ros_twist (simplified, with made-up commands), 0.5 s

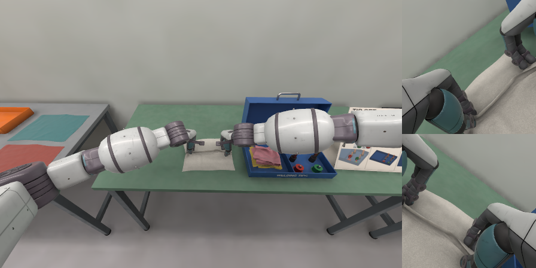R 723 -131 21, 0 0 -100, 99 10 0, 19, tips 21 36 153, 30 78 154, 6 74 154. L 728 54 21, 0 -1 -100, -99 15 0, 0, tips 21 -47 154, 30 -62 155, 6 -60 154. Base. Head 0 44. Camera 197 0 647, 72 0 -69, 0 -100 0

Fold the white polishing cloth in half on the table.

right_twist: {linear: {x: -0.001, y: 0.001, z: 0.000}, angular: {x: 0.00, y: 0.00, z: 0.00}}
right_gripper: {position: 0.001}
right_thumb: {thumb_x: -0.002, thumb_y: 0.016, thumb_z: 0.000}
right_index: {index_x: 0.000, index_y: -0.014, index_z: 0.000}
right_middle: {middle_x: 0.000, middle_y: -0.015, middle_z: 0.000}
left_twist: {linear: {x: 0.000, y: 0.000, z: 0.000}, angular: {x: 0.00, y: 0.00, z: 0.00}}
left_gripper: {position: 0.000}
left_thumb: {thumb_x: 0.000, thumb_y: 0.000, thumb_z: 0.000}
left_index: {index_x: 0.000, index_y: 0.000, index_z: 0.000}
left_middle: {middle_x: 0.000, middle_y: 0.000, middle_z: 0.000}
cmd_vel: {linear: {x: 0.000, y: 0.000}, angular: {z: 0.000}}
head: {pan: 0.00, tilt: 0.00}
